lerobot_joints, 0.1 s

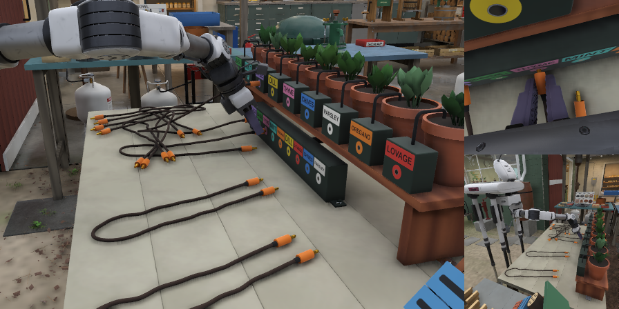R joints 36 100 -104 94 -109 61 67, 884 89 43, 50 0 -87, 0 -100 0, 12. Torso joints 587. Base. Camera 545 -944 388, 24 90 -36, 97 -26 0
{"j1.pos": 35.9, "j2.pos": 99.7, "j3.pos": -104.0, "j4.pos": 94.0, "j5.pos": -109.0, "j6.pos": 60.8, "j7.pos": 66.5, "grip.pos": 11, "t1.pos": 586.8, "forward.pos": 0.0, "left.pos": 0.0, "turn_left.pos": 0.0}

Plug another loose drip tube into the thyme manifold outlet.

{"j1.pos": 35.4, "j2.pos": 99.2, "j3.pos": -104.2, "j4.pos": 92.1, "j5.pos": -110.7, "j6.pos": 59.4, "j7.pos": 66.2, "grip.pos": 0, "t1.pos": 586.7, "forward.pos": -0.1, "left.pos": 0.0, "turn_left.pos": 0.0}
